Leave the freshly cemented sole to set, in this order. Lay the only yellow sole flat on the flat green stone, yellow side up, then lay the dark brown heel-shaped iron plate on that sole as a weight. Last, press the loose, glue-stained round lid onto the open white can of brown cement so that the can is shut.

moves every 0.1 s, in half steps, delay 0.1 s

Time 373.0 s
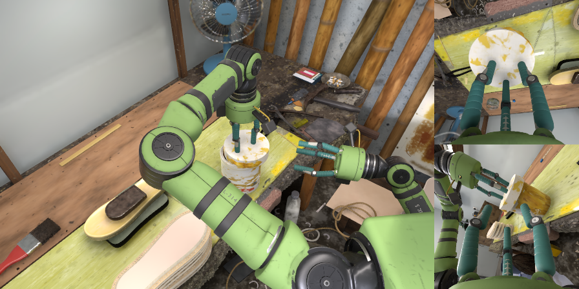C544 R547653396404497526521553582058e639699341 L510649406500600500456500410046e474601347

L485508502
L485508502
L485508502
L486508501
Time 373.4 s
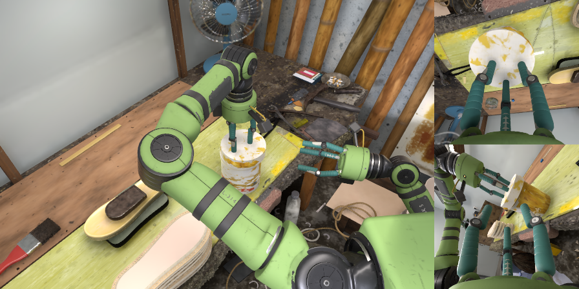C544 R549652396404497526521553583058e640699341 L508649407500600500456500410046e474602346

hold
L497498500
hold
hold
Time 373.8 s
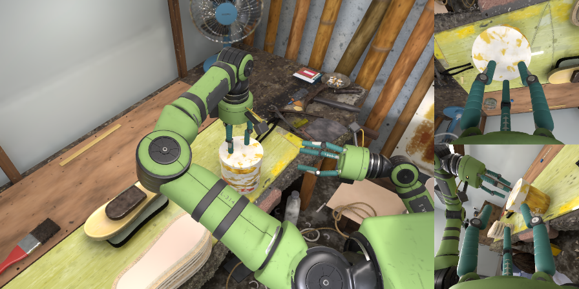C544 R549653396404497526521553583058e640699341 L506650407500600500457500410046e473602346

hold
hold
L500508500
L500514500
L500524500
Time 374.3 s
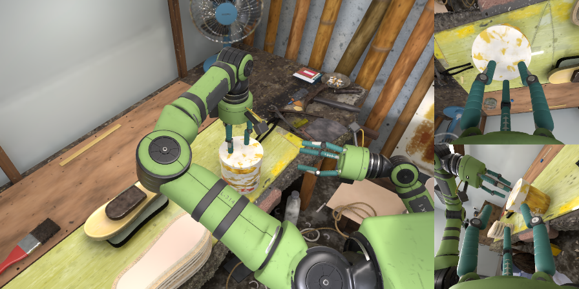C544 R549653396404497526521553583058e640699341 L506650407500600500456500410046e473602346

L500528500
L500526500
L500518500
L500510500
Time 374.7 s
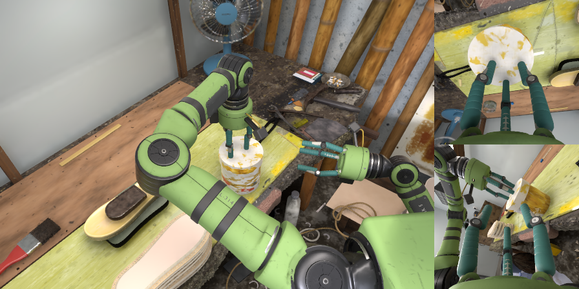C544 R549653396404497526521553583058e640699341 L506655407500600500456500410046e472604346

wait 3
L500510500
L500516500
L500522500
L500526500
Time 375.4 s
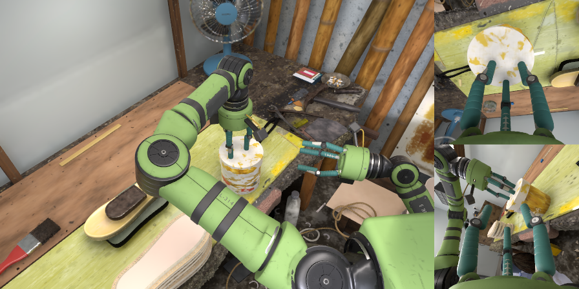C544 R549652396404497526521552583058e640699341 L506655407500600501457501410046e472605346

hold
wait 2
L500516500
L500506500
L500484500e504486498
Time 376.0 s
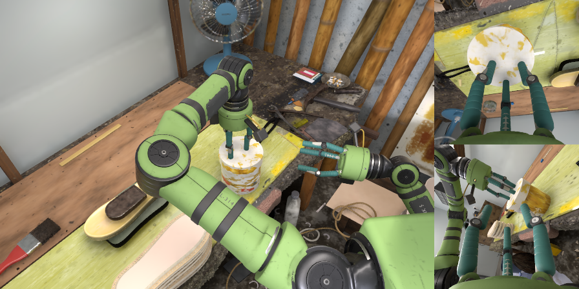C544 R549652396404497526521552583058e640699341 L506655407500600501456500410046e472605346

L500456500499500499512
L500420500
L500398500500500500529
L500388503
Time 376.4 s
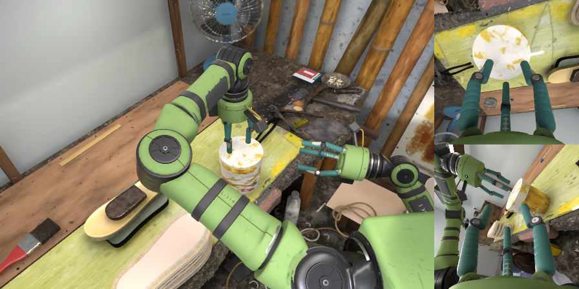C544 R549652396404497526521553583058e640699341 L506647407500600500456500410063e473602346

L499388501500500500508
L500406500e527458503
R500500500 L500432500
L500464500
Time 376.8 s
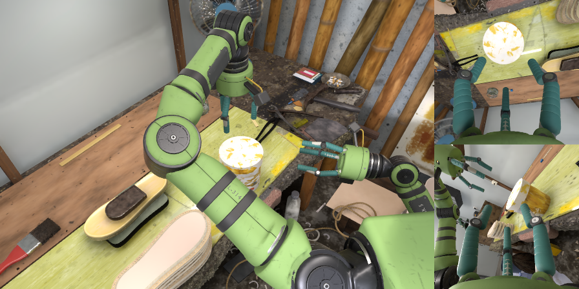C544 R549653396404497526521553583058e640699341 L505629407501600500457500410080e478595347

hold
hold
hold
hold
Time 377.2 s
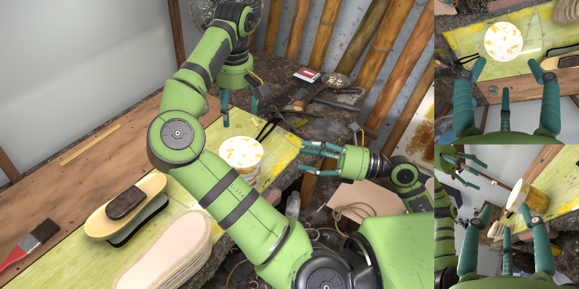C544 R549652396404497526521553583058e640699341 L505626407501600500456500410080e479592347

hold
hold
hold
hold
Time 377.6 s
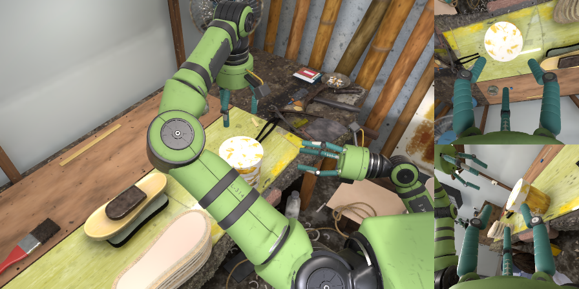C544 R549652396404497526521553583058e640699341 L505626407501600500456500410080e479592347

hold
hold
hold
hold
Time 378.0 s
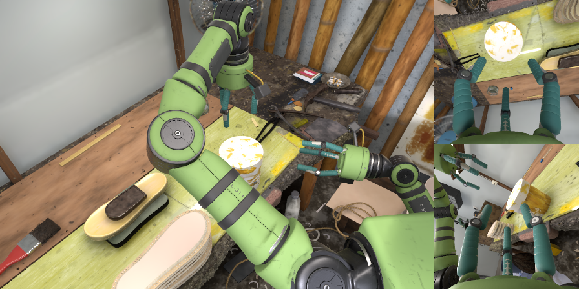C544 R549652396404497526521553583058e640699341 L505626407501600500456500410080e479592347

done
